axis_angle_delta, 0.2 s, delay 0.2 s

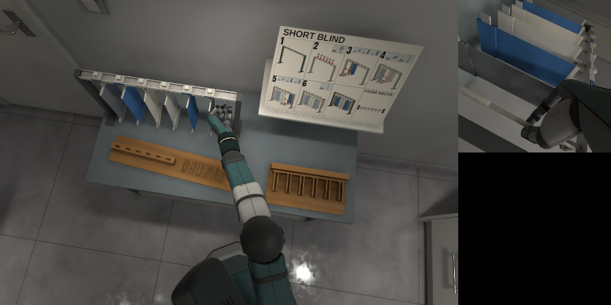R 178 745 255, 67 67 -32, -70 72 5, 0, tips 15 36 124, 16 54 126, 6 45 65. Base. Camera 14 306 1316, 10 25 -96, 94 -34 1

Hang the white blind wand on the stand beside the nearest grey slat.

position: 0.0 0.0 -0.6; rotation: -0.90 -0.44 0.01 0.7; thumb: 0.1 0.7 -0.1; index: 0.1 -0.6 -0.3; middle: 0.0 0.0 0.0
base: 0.0 0.0 0.0
